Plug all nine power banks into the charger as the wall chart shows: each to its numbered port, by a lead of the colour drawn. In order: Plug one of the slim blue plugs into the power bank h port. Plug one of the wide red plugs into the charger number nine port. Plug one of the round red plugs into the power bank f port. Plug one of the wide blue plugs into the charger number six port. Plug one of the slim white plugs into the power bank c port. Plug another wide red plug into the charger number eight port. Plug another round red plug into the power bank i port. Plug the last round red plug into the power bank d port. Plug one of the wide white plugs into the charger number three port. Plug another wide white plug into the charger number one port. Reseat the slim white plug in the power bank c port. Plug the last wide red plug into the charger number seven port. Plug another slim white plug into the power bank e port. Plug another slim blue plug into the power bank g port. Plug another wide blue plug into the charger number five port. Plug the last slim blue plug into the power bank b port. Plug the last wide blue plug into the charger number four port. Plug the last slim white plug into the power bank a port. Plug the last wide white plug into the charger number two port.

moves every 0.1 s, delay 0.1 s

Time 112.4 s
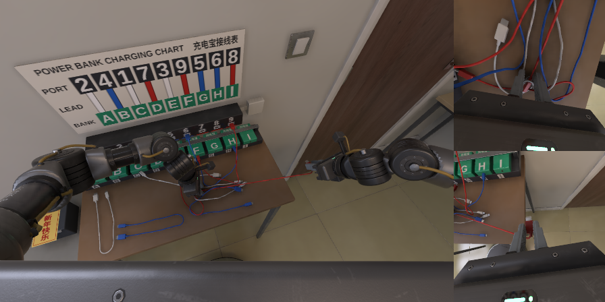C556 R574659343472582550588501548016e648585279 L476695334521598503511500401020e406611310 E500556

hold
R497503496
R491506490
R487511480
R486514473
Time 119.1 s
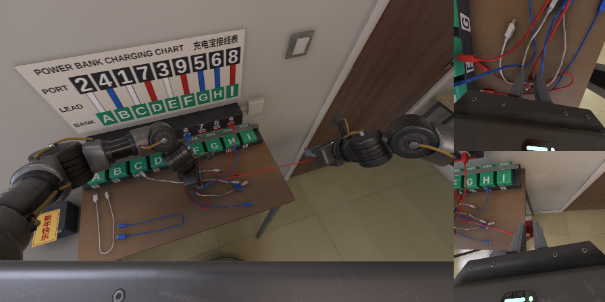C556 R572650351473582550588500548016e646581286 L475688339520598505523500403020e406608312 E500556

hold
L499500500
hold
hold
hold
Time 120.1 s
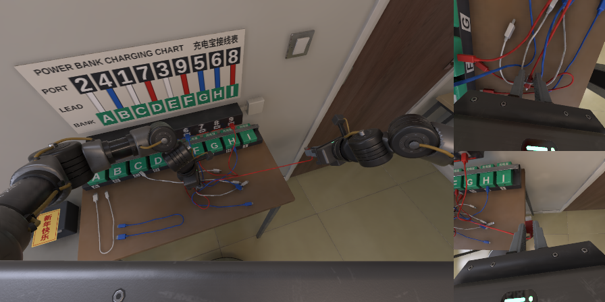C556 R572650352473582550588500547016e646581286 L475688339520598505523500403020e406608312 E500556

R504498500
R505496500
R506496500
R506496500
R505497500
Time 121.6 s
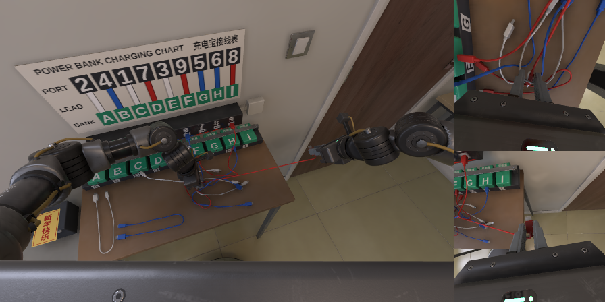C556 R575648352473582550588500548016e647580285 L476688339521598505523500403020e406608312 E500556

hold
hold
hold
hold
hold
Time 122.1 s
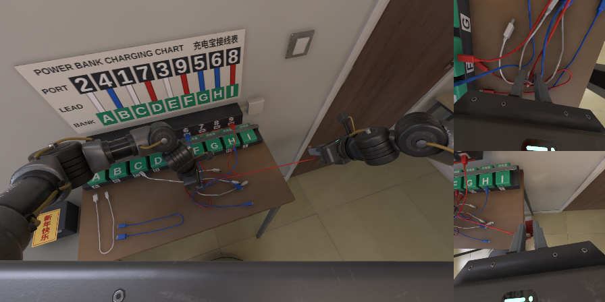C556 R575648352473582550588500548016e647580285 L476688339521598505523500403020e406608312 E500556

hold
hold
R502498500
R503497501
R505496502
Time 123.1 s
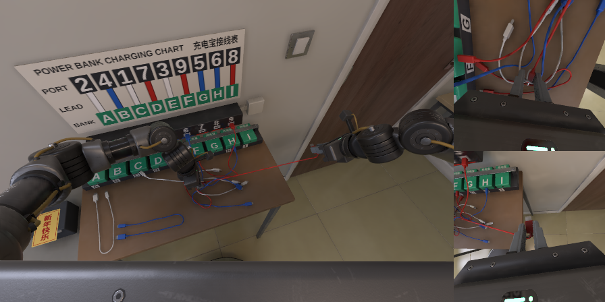C556 R576647352472582550588501548016e648579284 L476688339521598505523500403020e406608312 E500556

R503499500
hold
hold
hold
hold
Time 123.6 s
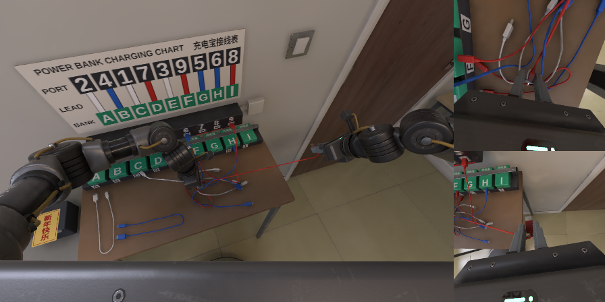C556 R577646352472582550588501548016e648578284 L476688339521598505523500403020e406608312 E500556

hold
hold
hold
hold
hold
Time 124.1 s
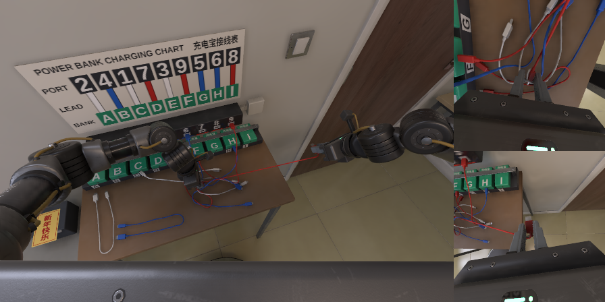C556 R577646353472582550588500548016e648578284 L476688339521598505523500403020e406608312 E500556

hold
hold
hold
hold
hold
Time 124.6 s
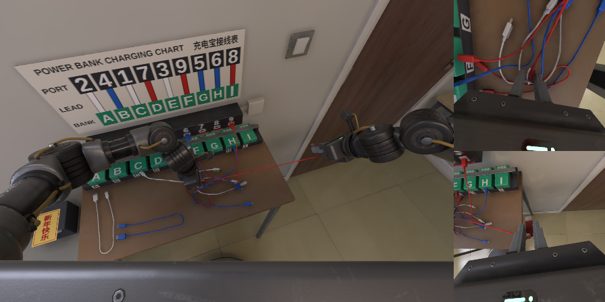C556 R577646353473582550588500547016e648578284 L476688339521598505523500403020e406608312 E500556

hold
hold
hold
hold
hold
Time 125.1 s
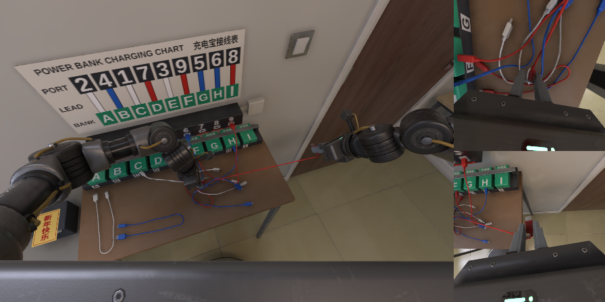C556 R577646353473582550588500547016e648578284 L476688339521598505523500403020e406608312 E500556

L499500500500500500503
R502499500
R503498500
R504496501
R505496501
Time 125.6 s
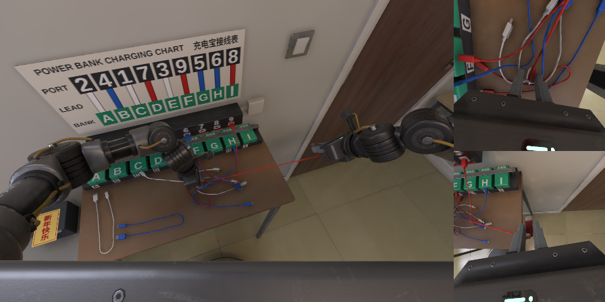C556 R577646353473582550588500548016e648578284 L476688339521598505523500403023e406608312 E500556

R505496501
R505497501
R504497500
R504498500
hold
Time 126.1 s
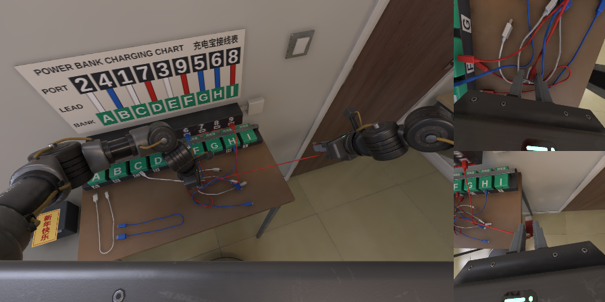C556 R578645353472582550588501548016e649577283 L476688339521598505523500403023e406608312 E500556

hold
hold
hold
hold
hold
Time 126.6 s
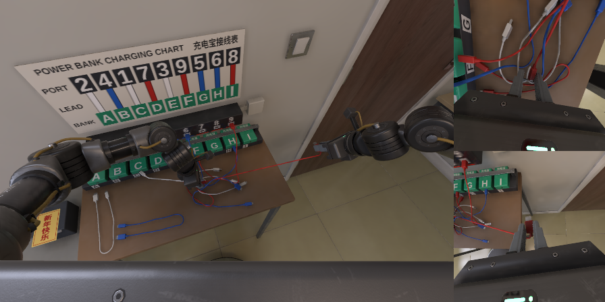C556 R578645353472582550588501548016e649577283 L476688339521598505523500403023e406608312 E500556

hold
hold
hold
hold
R499501499
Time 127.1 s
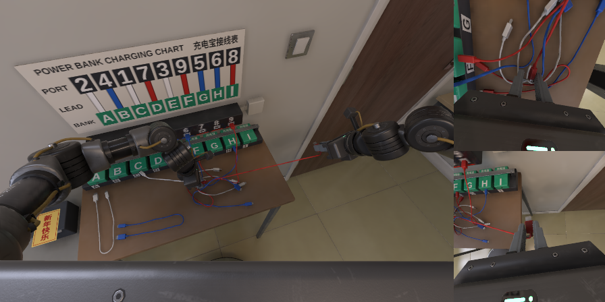C556 R578645353472582550588501548016e649577283 L476688339521598505523500403023e406608312 E500556

R497503496 L498501499500500501521
R495506488500498499500 L498502499
R496509480500496500500 L499502499
R498512470500494500500 L500503498
R500514464500493500500 L501502497
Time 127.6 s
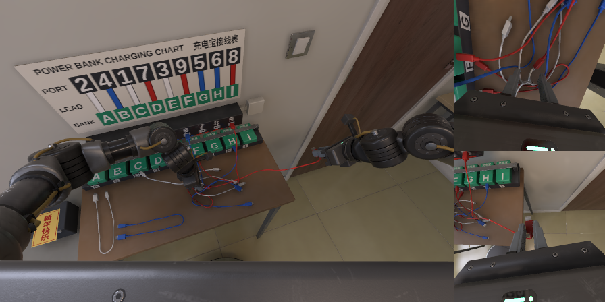C556 R577648346471582549586500551016e650579280 L475689338520598505523500403044e406608312 E500556

R501515459500493500500 L501502497
R501515459500493500500 L501502498
R500515460500493500500
R500515462500493500500
R501513467500493501500
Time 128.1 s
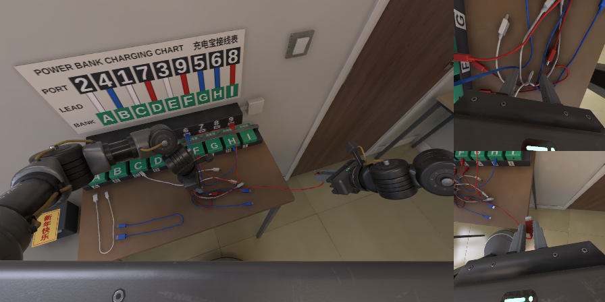C556 R577655329466582546580500560016e654578269 L475690338520598505523500403044e406609312 E500556

R501509474500495501500
R501505485500497500500
R500502494500499500500
hold
hold
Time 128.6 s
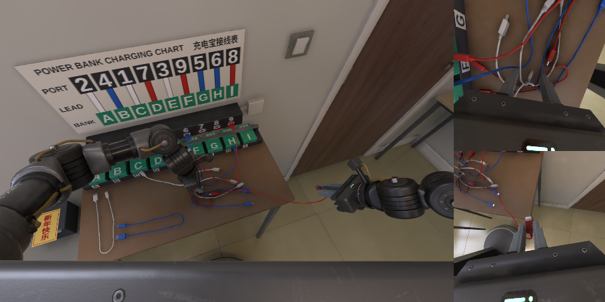C556 R578658320463582544576500565016e656577262 L475690338520598505523500403044e406609312 E500556

hold
hold
R497495509500501500500 L498490498500500500483
R494490520500502500500 L495481497
R490485533500503500500e491502528 L489473495500498499500e483484504
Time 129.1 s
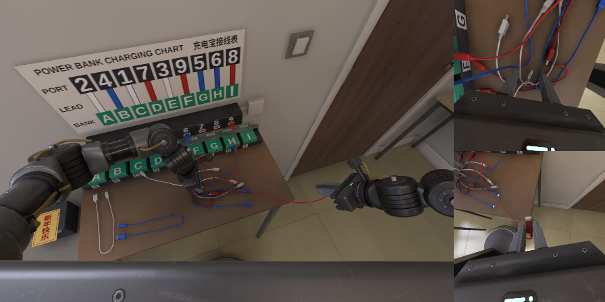C556 R576657323463582544577500564016e655578265 L475686337520598505523500403029e405608312 E500556

R488482540500503500500 L483472490500496498500e473478502
R485481544500503499500 L472474483501493496500e459480491
R482482542499504499500 L465479478501490494500
R476486539500505499500 L457483473502488492500
R470491535500505500500 L455485471503487491500
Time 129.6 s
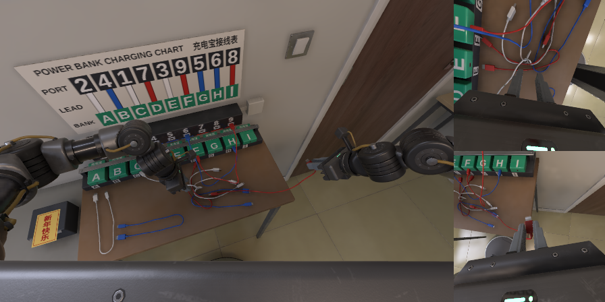C556 R570649341466582545580500560016e650579279 L463676330525596509533500406027e390601309 E500556

R463498531500505500500 L454486471503487492500
R459501529500506500500 L455486472503486492500
R457503528500506500500 L456486472504486492500
R457503528500506499500 L457486473505487493500
R457503525500505499500 L463488476504489494500
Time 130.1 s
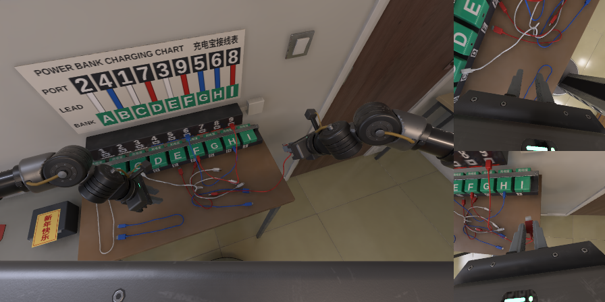C556 R552649356470582548585501552016e634586300 L442668316534591522554500416027e362595283 E500556

R456504523500506500500 L471491482503492495500
R455506520500506500500e452507532 L483495490502495497500
R454507518500506500500e450505530
R452507515500505500500
R452508512500505500500
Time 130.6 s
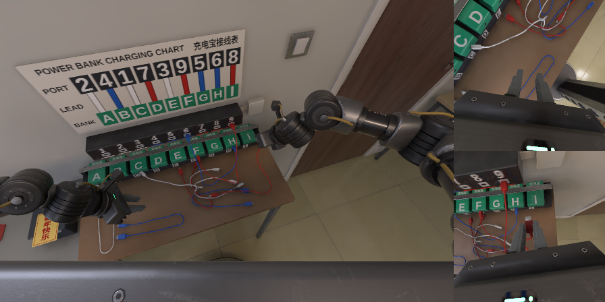C556 R529651367475583551590500544016e611590317 L432665310536588529562500422027e351586265 E500556

R451506511500505500500
R451506510500506500500
R452506511500506500500
R453507512500505500500e447502509
R460508514500504500500e454499507
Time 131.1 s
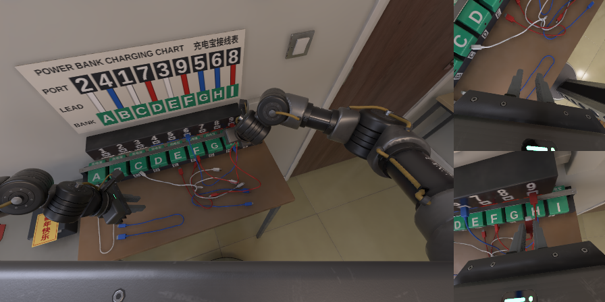C556 R506655373480583552594500535016e584594326 L432665310536588529562500422027e351586265 E500556

R469507516501503500500
R481506516501502500500
R490503514
R497502509
hold
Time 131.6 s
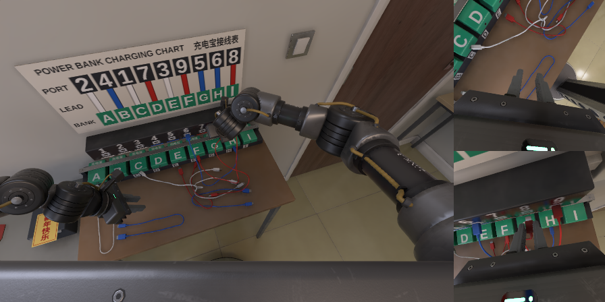C556 R494658380483583553595500531016e568593327 L432665310537588529562500422027e351586265 E500556

hold
hold
R500500500498500499500
R500500500495500498500
R499500501493500498500
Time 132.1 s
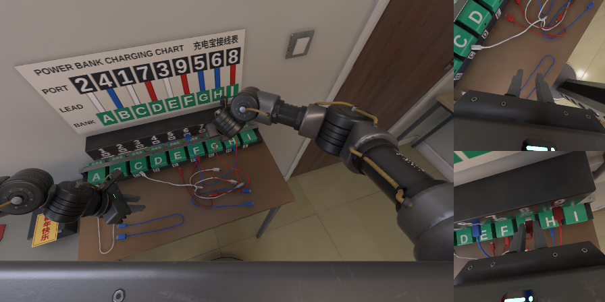C556 R493658380483584552595500532016e567593328 L432665310536588529562500422027e351586265 E500556

R499500502493500498500
R499500502
R499499503
R500500503
R499500504
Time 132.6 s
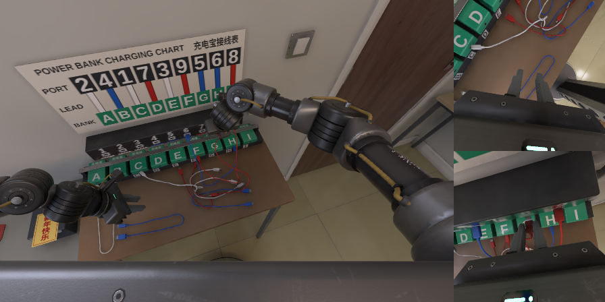C556 R493658381485588546595500532016e563591328 L432665310537588529562500422027e351586265 E500556

R499500504
R498500505
R497500508
R497500510
R497500511
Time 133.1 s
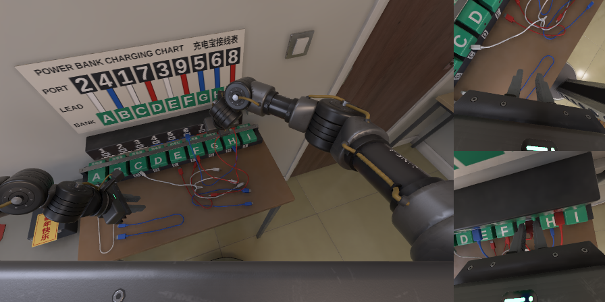C556 R492658383485588545595500532016e561590329 L432665310536588529562500422027e351586266 E500556

R497500511
hold
hold
R499500503
R500500499
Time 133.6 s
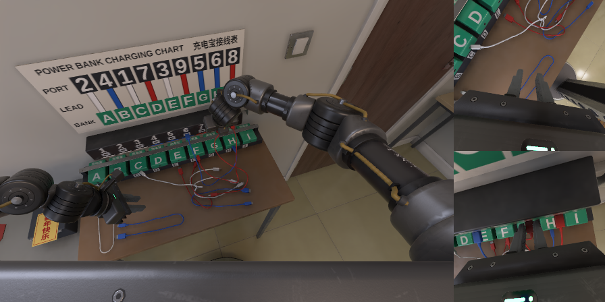C556 R492658385485588544595500532016e559589330 L432665311536588529562500422027e351586266 E500556

R500500498
hold
hold
R500500499
hold
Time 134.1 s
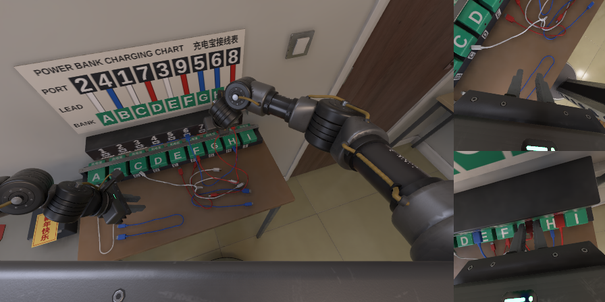C556 R492658384485587546595500532016e561590329 L432665310536588529562500422027e351586265 E500556

R500500499500500500515
R500500499500500500511
hold
hold
R502497497
R503493491
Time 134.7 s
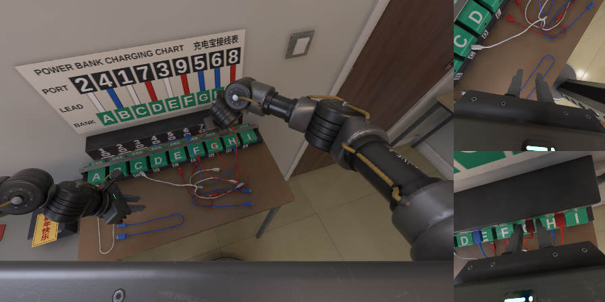C556 R492658384485587546595500532027e561590329 L432665310536588529562500422027e351586265 E500556

R505490484500497500500
R506491477499493500500e518499501
R508495473499489500495e523500500
R507501470499484499500
R507507468499481499500
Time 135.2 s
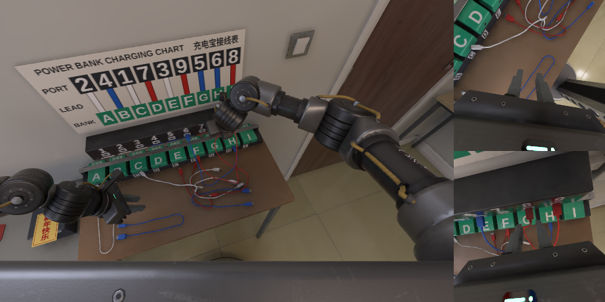C556 R495655374480588544591500541022e570591329 L432665310537588529562500422027e351586265 E500556

R506509469498479499500
R506509469498479500500
R506509469498478499500
R505510469499478499500
R502511472499479499500
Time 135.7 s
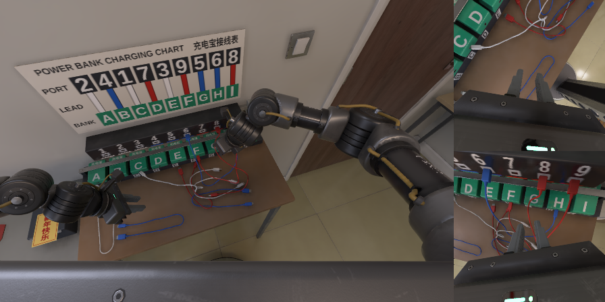C556 R498659360469589534573500568022e580594326 L432665310537588529562500422027e351586265 E500556

R499515474499479499500
R494518477499479499500e505506496
R492521478499478499500e500506497
R490522481499479499500e495506498
R489523481499479499500
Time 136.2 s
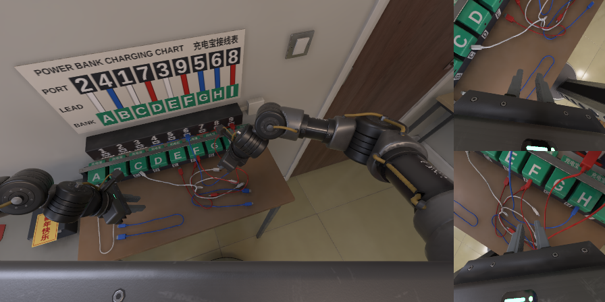C556 R496666348461590520544499590022e584597324 L432665310536588529562500422027e351586265 E500556

R488523480499479499500
R488522480500479499500
R489523480500479499500
R491523481500479499500
R494523480500479499500
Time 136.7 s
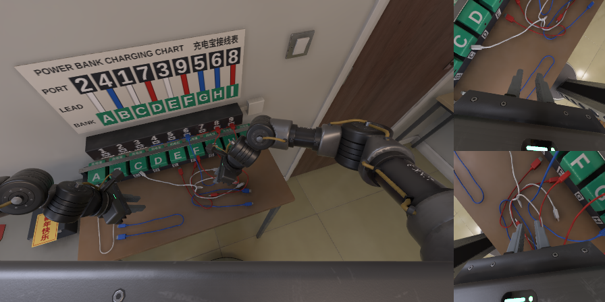C556 R491677338458591504510500600022e579601323 L432665310536588529562500422027e351586265 E500556

R496521482500481499500
R497518484500485499500
R499512490500490499500
hold
R500501499
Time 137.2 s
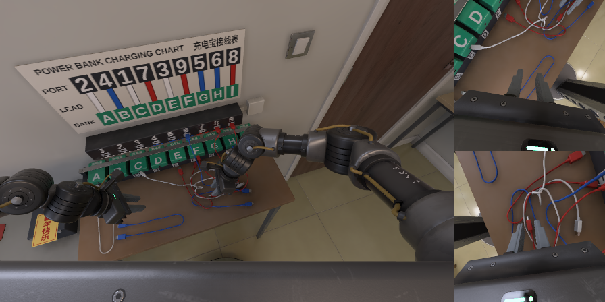C556 R489687330460592493481500598022e573603322 L432665310536588529562500422027e351586265 E500556

hold
hold
R500504500500500500494
R500508500
R500513499500499500500
R500514499
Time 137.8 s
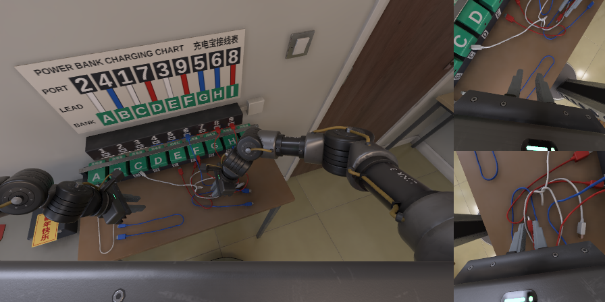C556 R489690330461592492480500598016e572605321 L432665310536588529562500422027e351586265 E500556

R500515499
R500512500
hold
R500502500
hold
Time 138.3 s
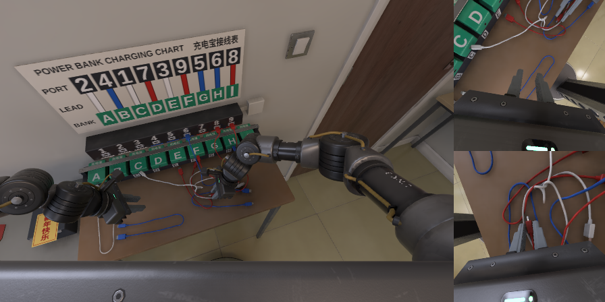C556 R489695330461592492479500598016e570607320 L432665310536588529562500422027e351586265 E500556

R500500500500500500484
hold
hold
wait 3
R504490499500501500500
R509479499500503500500e516489506
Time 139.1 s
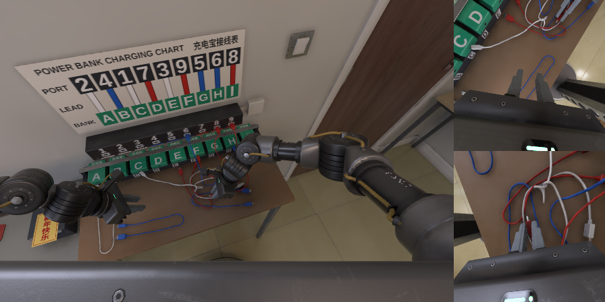C556 R489695330461592492479500598011e570607320 L432665310536588529562500422027e351586265 E500556

R518472500500506500500
R526472501500510500500
R535477502500515500500
R540482503500518500500
R542486504499520499500
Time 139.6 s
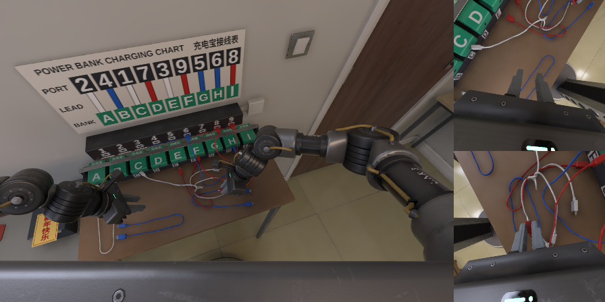C556 R502682330460592500499499600011e589602320 L432665310537588529562500422027e351586265 E500556

R542486505499521499500
R541488506500521499500e539492489
R540490508500521499500
R538494514500521500500
R535497521499521500500
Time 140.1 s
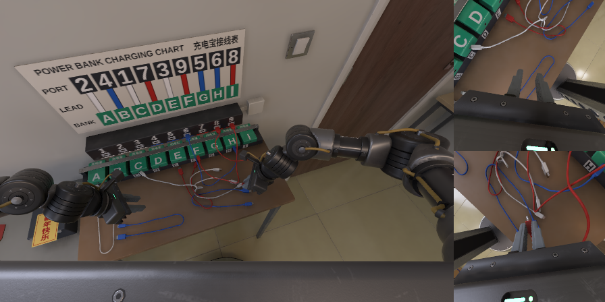C556 R522676334464592514534500594011e607599314 L432665310537588529562500422027e351586265 E500556

R532502527499520499500
R529504531500521499500
R527505532500521499500
R527505532500521499500
R523505533500520499500
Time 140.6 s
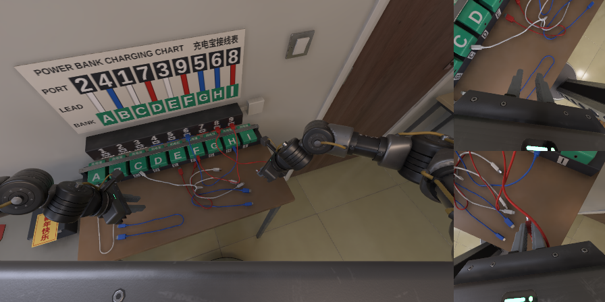C556 R536678349471593524565500576011e613598311 L432665310536588529562500422027e351586265 E500556

R517506533500521500500e495499504
R504507535500521500500
R494508536500521499500
R483509536500520499500
R479509537500520499500
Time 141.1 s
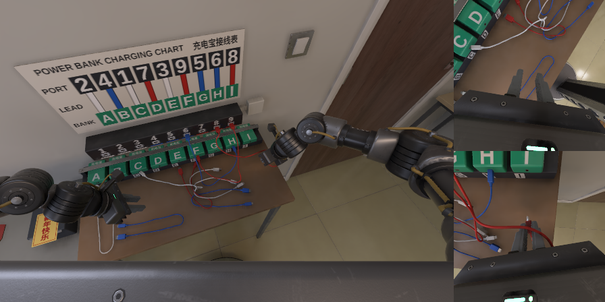C556 R538681364481593531585500552011e607599314 L432665310536588529562500422027e351586265 E500556

R480509535500517500500
R482508532500513500500
R488507525500507500500
R492504519500503500500
R496502511
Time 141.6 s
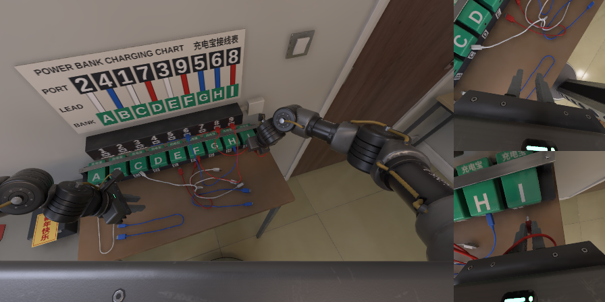C556 R531685379488593534595500532011e588601320 L432665310536588529562500422027e351586265 E500556

hold
hold
hold
hold
R499500502
R498500505
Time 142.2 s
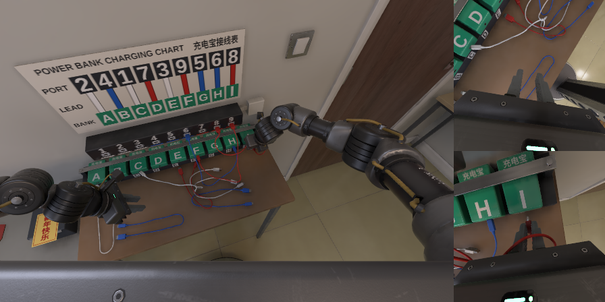C556 R530686382488593534595500532011e585601321 L432665310536588529562500422027e351586265 E500556

R498500506
R498500505
R499500505
R498499505
R497500506500500500500
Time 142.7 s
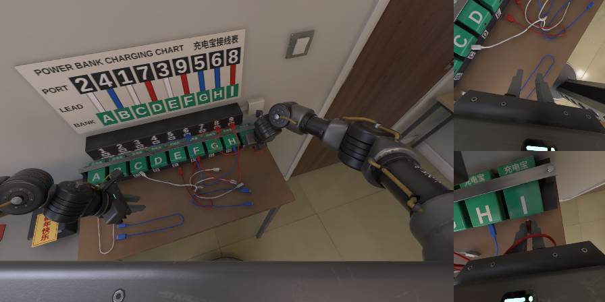C556 R529686384488593534595500532011e583601322 L432665310536588529562500422027e351586265 E500556

R497500508
R497500509
R497500509
R497500509
R498500506
